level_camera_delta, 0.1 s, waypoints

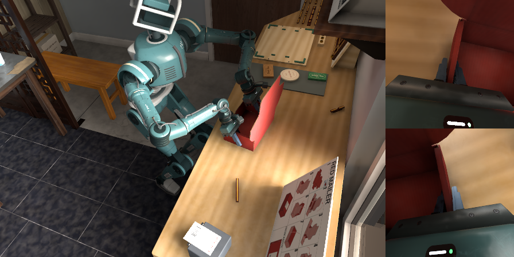R 111 1117 944, 39 86 -31, -54 -6 -84, 13. L 237 1112 1139, 44 87 -23, -55 6 -83, 14. Base. Camera 1145, -7 73 68, 100 10 0

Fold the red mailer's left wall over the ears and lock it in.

R499510498499500501499 L504516504503499501498 B500500500
